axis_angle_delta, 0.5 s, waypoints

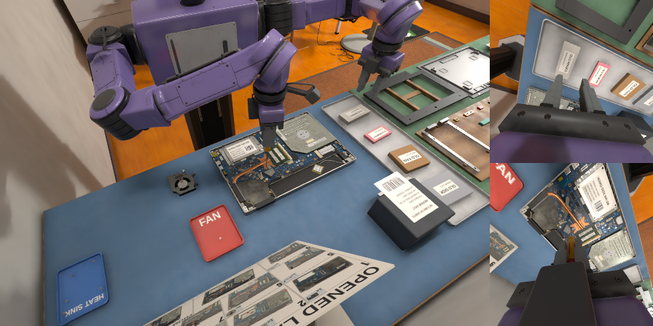R 446 73 939, 0 -1 -100, -97 24 0, 16. L 350 429 922, 0 0 -100, 93 37 0, 34. Base. Camera 846 -97 1390, -60 16 -78, 31 95 -4

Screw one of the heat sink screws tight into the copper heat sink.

right position: 0.0 -0.1 -0.8; rotation: 0.00 0.00 -1.00 19.7; gripper: 0.0
left position: 0.0 0.0 0.0
base: 0.0 0.0 0.0
